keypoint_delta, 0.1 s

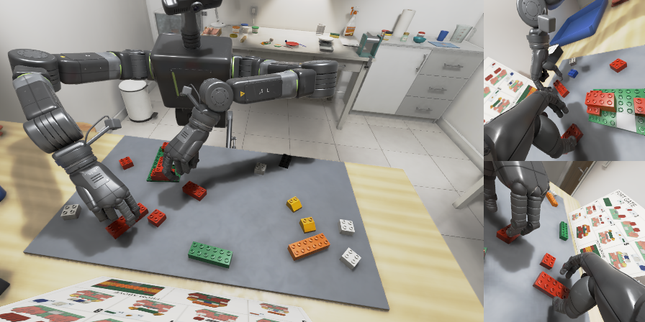R -258 469 316, 0 100 0, 81 0 -58, 44, tips 15 17 124, 24 76 125, 6 76 125, -10 40 66, -21 39 60. L -135 442 438, 0 100 0, 73 0 68, 45, tips 15 -17 124, 23 -77 125, 6 -76 125, -10 -40 66, -21 -39 60. Base. Camera 525, 4 68 74, 100 -5 0

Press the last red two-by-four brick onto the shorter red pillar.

R500501500504499497497499502t500500500i500500500m500500500r500500500l500500500 L520515486488500506512500496t500500500m500500500r500500500l500500500 B500500500
